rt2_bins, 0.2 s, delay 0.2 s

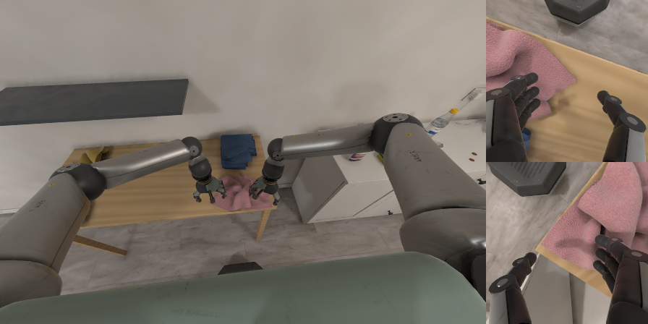R 463 -147 63, 2 3 -100, 71 70 4, 93, tips 0 -58 145, 23 51 147, 0 53 147, -23 50 147. L 486 104 66, 0 -2 -100, -24 97 -2, 92, tips 0 58 145, 23 -52 147, 0 -51 147, -23 -51 146. Base. Head -6 52. Camera 131 -8 766, 61 -6 -79, -10 -99 0

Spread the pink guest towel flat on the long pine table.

0 127 128 127 127 128 128 121 128 132 128 128 123 128 128 123 128 128 123 128 128 126 127 128 128 127 128 128 124 128 128 133 128 128 133 128 128 133 128 128 128 128 128 128
